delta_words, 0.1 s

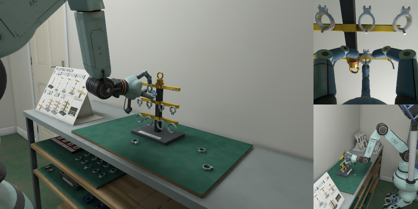R -21 137 886, 66 12 75, -62 -48 62, 33, tips 0 -25 132, 21 12 131, -21 12 131. Base. Camera 356, 1 23 97, 100 -4 0

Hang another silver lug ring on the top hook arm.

R right 0 open 8t500497500i503503500m497502501 B500500500
